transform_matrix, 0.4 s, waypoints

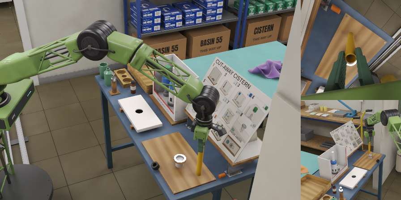R 1068 -274 927, 0 0 -100, -26 -97 0, 21. Base. Camera 961 -1389 1908, -7 83 -56, 100 9 0
matrix: 0.967 -0.256 0.001 1.068 -0.256 -0.967 -0.001 -0.274 0.001 0.001 -1.000 0.927; gripper: 0.021
base: 0.000 0.000 0.000

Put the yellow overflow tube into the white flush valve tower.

matrix: 0.967 -0.257 0.002 1.054 -0.257 -0.967 -0.001 -0.266 0.003 0.001 -1.000 0.989; gripper: 0.000
